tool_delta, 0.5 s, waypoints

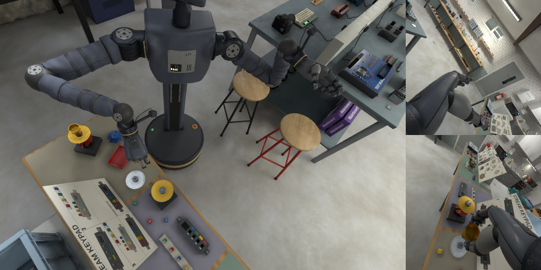R -140 804 303, 0 100 0, 43 0 -90, 38, tips 15 19 124, 24 72 126, 6 73 125, -10 43 56, -22 41 51. L 526 479 482, 8 3 -100, -99 -14 -9, 96, tips 15 12 123, 21 -106 124, 4 -106 125, -13 -107 122, -28 -104 102. Base. Camera 1847, 13 87 47, 99 -14 0

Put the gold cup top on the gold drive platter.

R498498499500500500485t501516497i499493498m500492498r500500500l501499501 L501502502 B511500547
